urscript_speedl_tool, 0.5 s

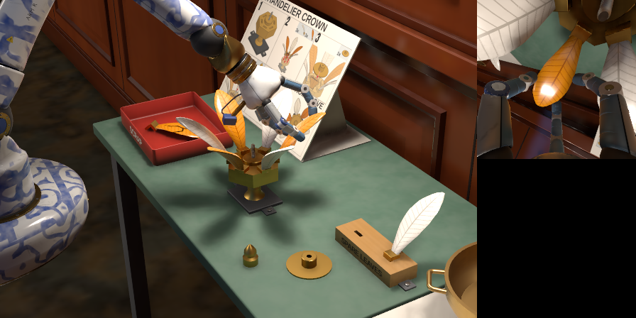R 95 730 1415, 68 73 -10, 12 2 99, 60, tips 0 -42 147, 32 18 146, -30 18 146. Base. Camera 1694, -2 49 87, 100 4 0

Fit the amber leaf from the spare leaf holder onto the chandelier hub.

speedl(in_tool([-0.004, -0.007, -0.054, 0.00, 0.04, -0.02]), a=5)
rq_move(123)
set_thumb([0.000, -0.016, 0.000])
set_index([0.014, 0.010, 0.001])
set_middle([-0.016, 0.012, 0.001])
set_base([0.000, 0.000, 0.000])
